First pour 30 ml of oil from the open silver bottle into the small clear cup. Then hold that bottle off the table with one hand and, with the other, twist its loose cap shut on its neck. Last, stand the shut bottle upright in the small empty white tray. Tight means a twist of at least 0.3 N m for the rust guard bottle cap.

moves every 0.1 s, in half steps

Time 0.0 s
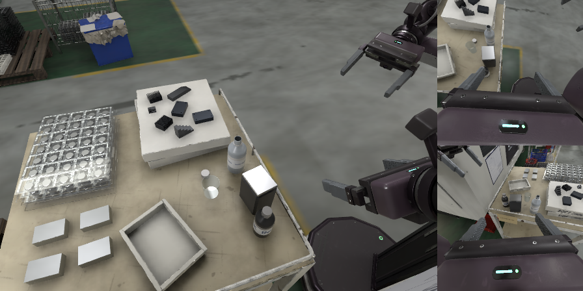C549 R591593380431550447439500579110e668607462 L561593311488573567595490528110e619577216

R503500501500500500472 L503498501
R494508500499502503500e508502499
R477520500499504503500e513502502
R459536498498506505500e513516500
R444546497494510508500
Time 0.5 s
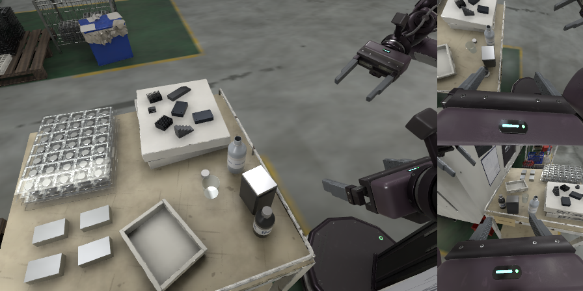C549 R584599379428547449442500581082e669608462 L561593311488573567595489528110e619577216

R434556498495512510500 L502500499
R429560497496512512500
R427562498493512511500
R425562499493512511500
R425562499496514512500 L504498501
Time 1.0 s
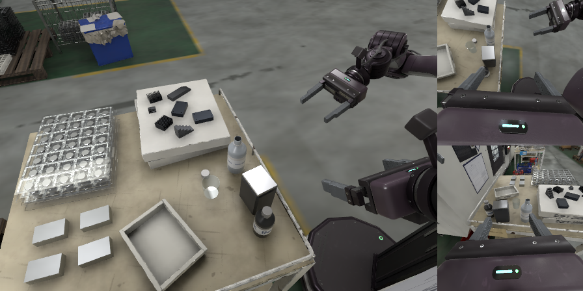C549 R563615378419537455451499587082e668624456 L561593311488573567595489528110e619577216

R427564498496514512500
R427564498493514511500
R425564499493514511500
R427564498495514510500
R428562500496514512500
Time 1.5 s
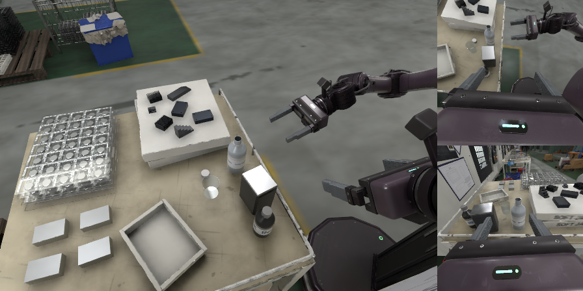C549 R542633378411528464463499593082e665639444 L561593311488573567595489528110e619577216

R432558501496514512500
R438554499495512510500
R451542498494510508500
R466528499496508508500
R481516500
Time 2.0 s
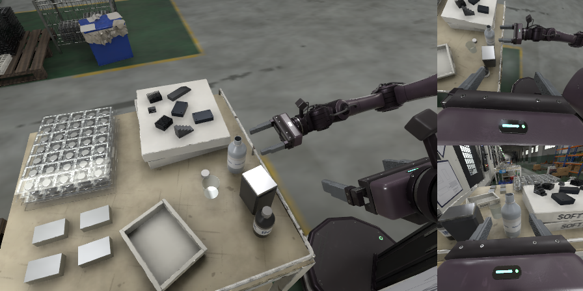C549 R528646377406520472471500596082e660646434 L561593311488573567595489528110e619577216

R494506502
hold
hold
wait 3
R503496501
R504496501
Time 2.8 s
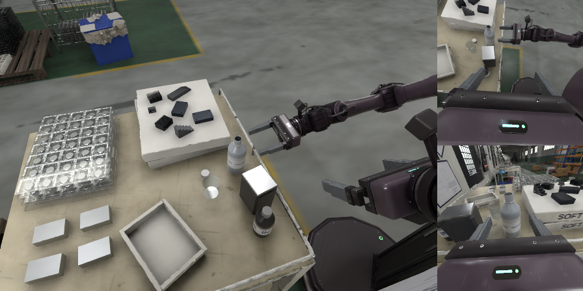C549 R527646378406519472471500596082e659647434 L561593311488573567595489528110e619577216

hold
hold
R500500500
R489506498
R474514492
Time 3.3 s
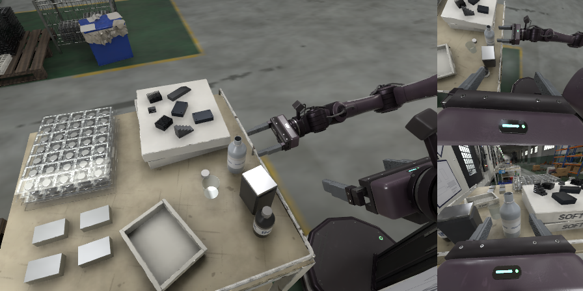C549 R525647377406519472471500596082e658647433 L561593311488573567595489528110e619577216

R462520488
R455522486
R457520486
R462514488
R469510492
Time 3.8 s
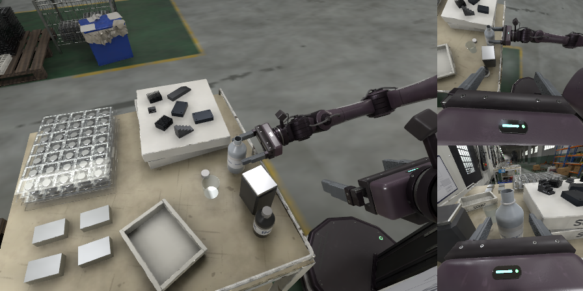C549 R513652373406519472471500596082e648647426 L561593311488573567595489528110e619577216

R476508493
R488504496
hold
hold
hold
R503498501500500500460
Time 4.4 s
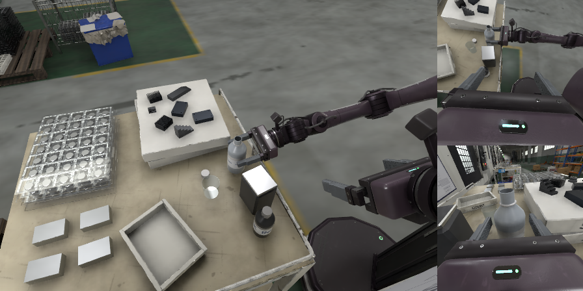C549 R511653372406519472471500596082e645646424 L561593311488573567595489528110e619577216

R503498501500500500460
R503498501500500500460
R503496501500500500460
R503496501500500500460
R503496501498502501490
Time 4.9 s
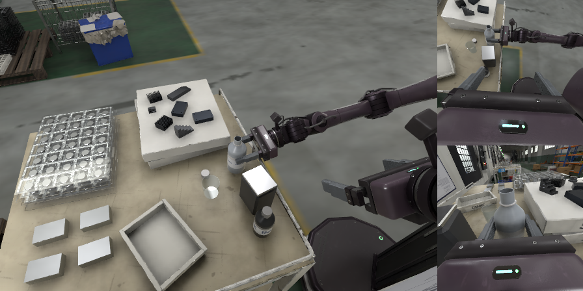C549 R510654373406520472472500596058e645646424 L561593311488573567595489528110e619577216

R503494501498502501490
R502474499501500502490
R502452499e490492501
R497432499506498498500e480484505
R490424495511496496500
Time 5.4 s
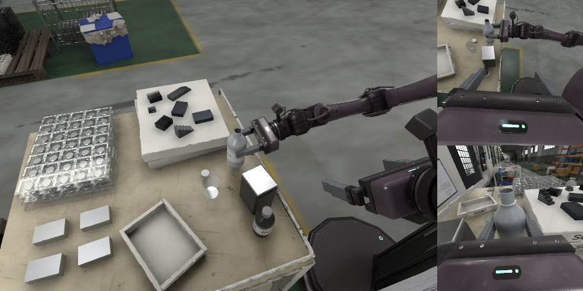C549 R509642372406521472471497596058e643645425 L561593311488573567595489528110e619577216

R478444493521494495500
R471470489529492492500
R466484489533492491500
R468488488533492492500
R471492489533492492500
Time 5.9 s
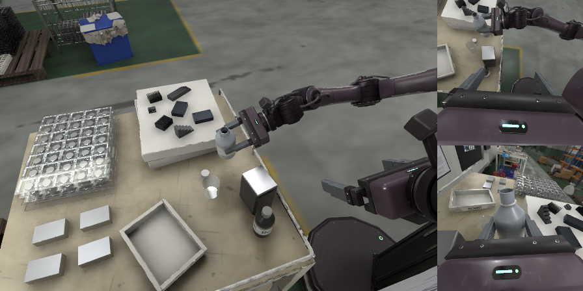C549 R500636369410536474463473589058e630633425 L561593311488573567595489528110e619577216

R473492490533494491500
R478496491533494491500
R483504493533496492500
R490514495533498492500
R496518495533500492500
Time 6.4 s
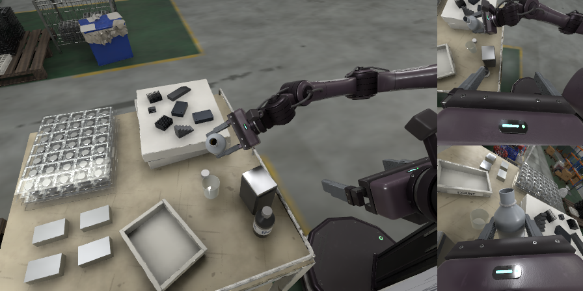C549 R494639367415550484457450575058e619621420 L561593311488573567595489528110e619577216

R501522496533500492500e478478474
R503524497535500492500
R504524499532500493500
R504518499528500494500e481468481
R504514501521500495500e483472483
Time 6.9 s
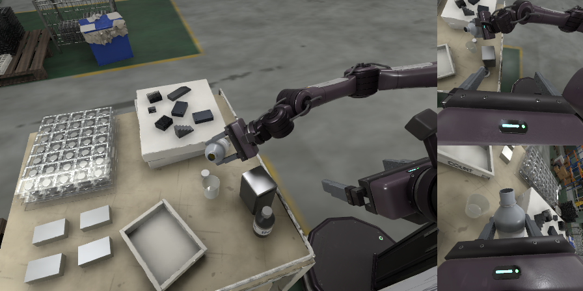C549 R494645366419558501453433557058e614614415 L561593311488573567595489528110e619577216

R504506499514500497500e488484485
R504504501
R503500501502500499500
hold
R504496501
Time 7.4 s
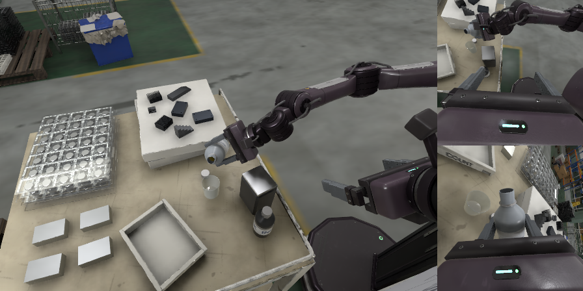C549 R494647366420559503452432555058e612612413 L561593311488573567595489528110e619577216

hold
R504496501
hold
hold
R503492503512500498500
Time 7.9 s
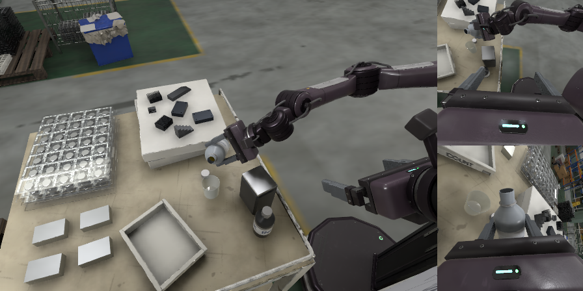C549 R494646366420559504451431554058e612612413 L561593311488573567595489528110e619577216

R502486506522500496500
R502484506524500496500e484466480
R505488507524500496500e484462480
R505488507524500496500
R505492507521500495500
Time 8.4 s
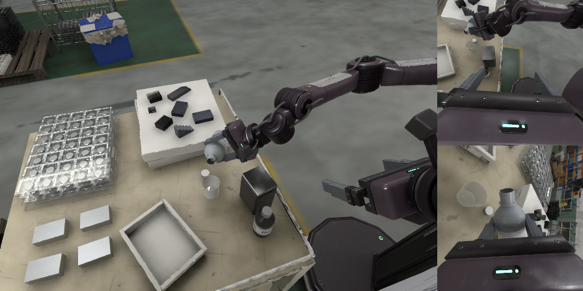C549 R494644367422561517448423537058e609604408 L561593311488573567595489528110e619577216

R504494505514500497500
hold
hold
hold
hold
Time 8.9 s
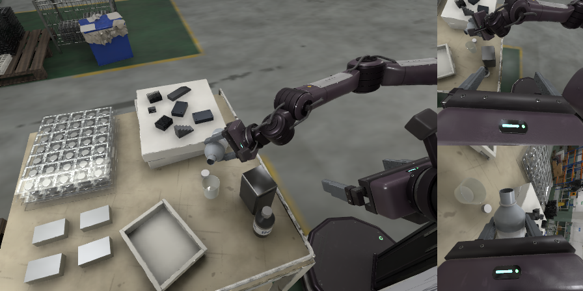C549 R494643368423560520448422534058e608603407 L561593311488573567595489528110e619577216

hold
R505498502509500497500
R505500502518500496500
R504498501512500498500
hold
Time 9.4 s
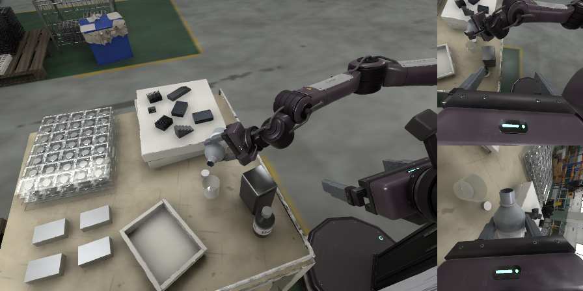C549 R494644368424560524446421528058e607602404 L561593311488573567595489528110e619577216

hold
hold
hold
hold
R504500501508500499500
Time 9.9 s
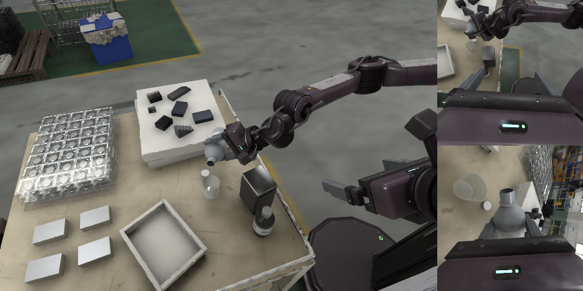C549 R494644368424560525446421527058e607602404 L561593311488573567595489528110e619577216

R505502502512500498500
R503500503508500499500
R504498501
hold
hold
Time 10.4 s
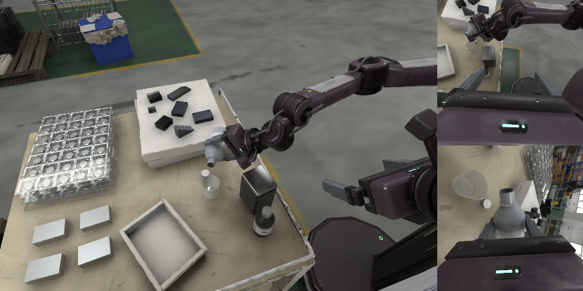C549 R494644368425560528445420523058e607601402 L561593311488573567595489528110e619577216

hold
hold
hold
R504498501
hold
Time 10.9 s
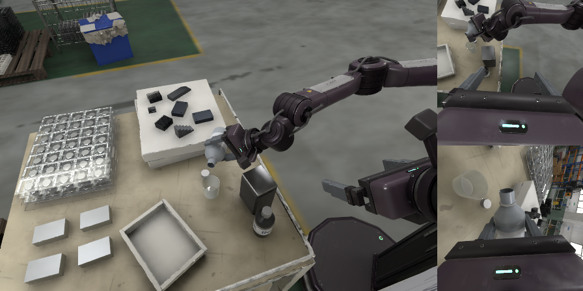C549 R494645368425560528445420523058e607601402 L561593311488573567595489528110e619577216

hold
hold
hold
R504498501506500498500
R504498501512500498500
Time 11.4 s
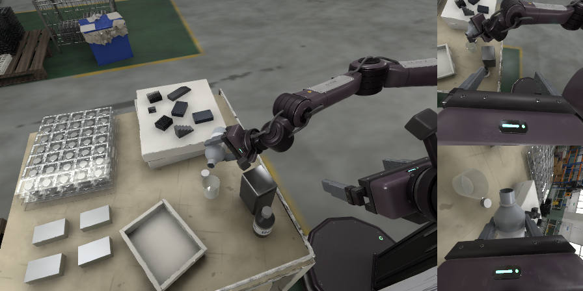C549 R495645368425560529444420521058e607601401 L561593311488573567595489528110e619577216

hold
hold
hold
hold
hold
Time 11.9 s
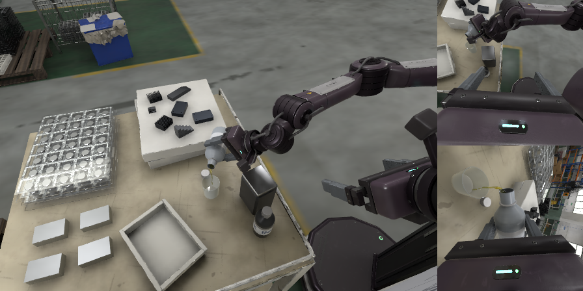C549 R495645368425559531444419519058e606601400 L561593311488573567595489528110e619577216

hold
hold
R504496501504500499500
R505496502506500498500
hold
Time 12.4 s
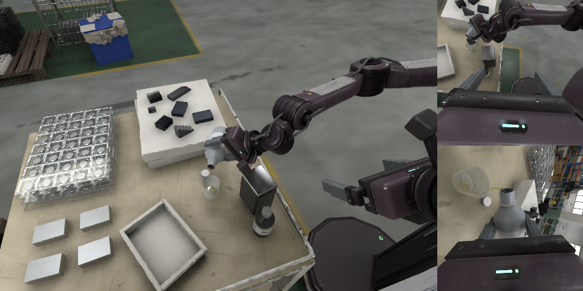C549 R495645368426559532443419517058e606600399 L561593311488573567595489528110e619577216

R503498503
hold
hold
hold
hold
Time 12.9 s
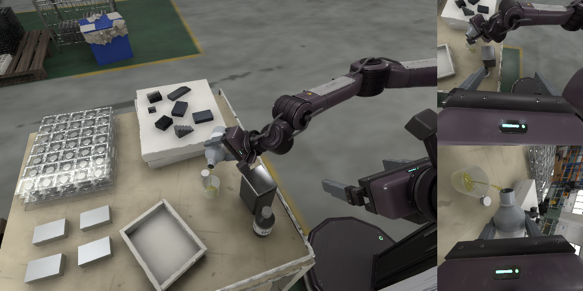C549 R494645368426559532443420517058e606600399 L561593311488573567595489528110e619577216

R504496501503500501500
R504496501504500501500
hold
hold
hold
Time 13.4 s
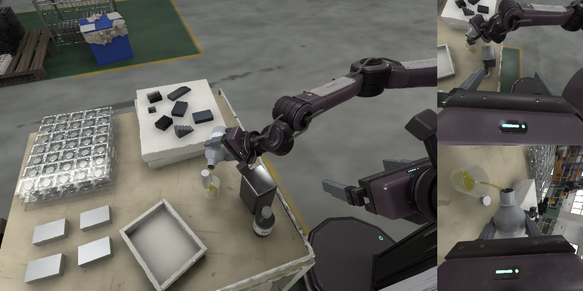C549 R495645368426558533443419516058e606600398 L561593311488573567595489528110e619577216

R504496501502500499500
hold
hold
hold
hold
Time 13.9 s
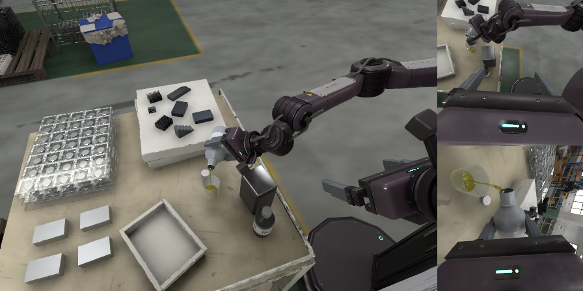C549 R495645368426558534443419515058e606600398 L561593311488573567595489528110e619577216

hold
R504498501503500501500
hold
R503496501
hold
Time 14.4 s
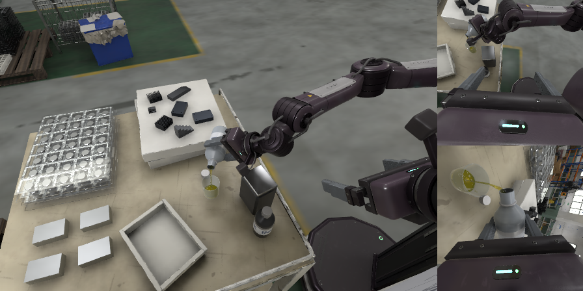C549 R494645368426558534443419514058e606600398 L561593311488573567595489528110e619577216

hold
hold
hold
hold
R505496502
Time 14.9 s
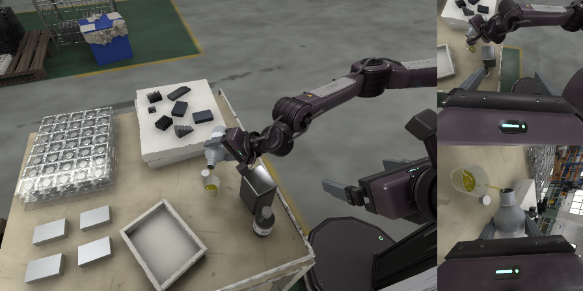C549 R494645368426558534443419514058e606600398 L561593311488573567595489528110e619577216

hold
hold
hold
hold
hold
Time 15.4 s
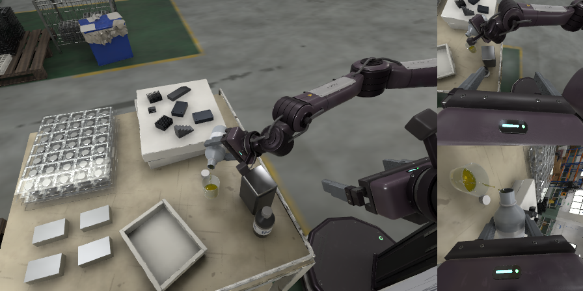C549 R495645368426558534443419514058e606600398 L561593311488573567595489528110e619577216

hold
hold
R504496501498500501500
hold
hold
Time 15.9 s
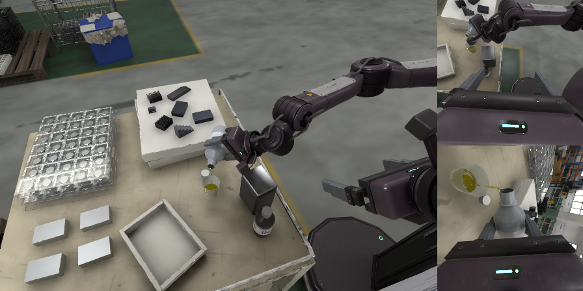C549 R495644368426558534443419515058e606600398 L561593311488573567595489528110e619577216

R504498501
R504498501498500501500
R504498501488500502500
R503496501480500505500
R503492501475500507500
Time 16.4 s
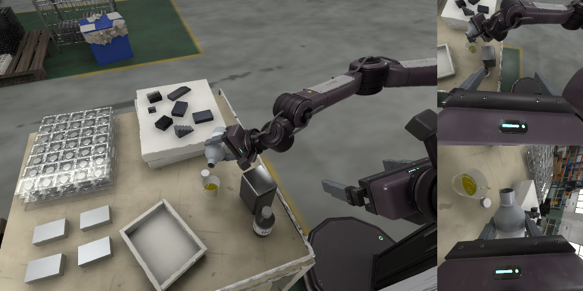C549 R494644368425560528445420523058e607601401 L561593311488573567595489528110e619577216

R504488499468500507500
R503494497467500508500
R502500495467500508500
R502506493468500507500
R500508494468500507500e514530523
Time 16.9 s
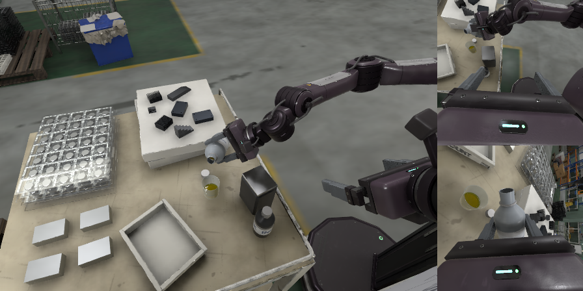C549 R494645367421560509450428548058e610605411 L561593311488573567595489528110e619577216

R501506496477500506500
R503502497487500505500
hold
R504498501
hold
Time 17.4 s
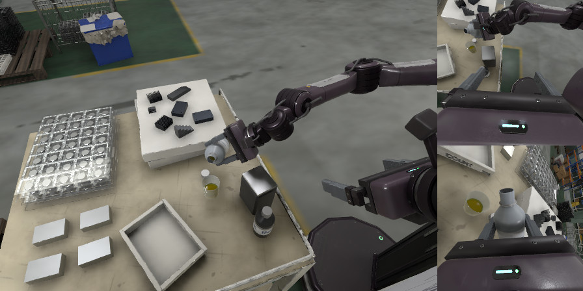C549 R494646366419559503452431554058e612609414 L561593311488573567595489528110e619577216

hold
R503474501 L506504504498500501460
R503450503 L505508507496500499460
R505428507495498504500 L505510509494500500460
R503424516491496510500 L505512509492498501460
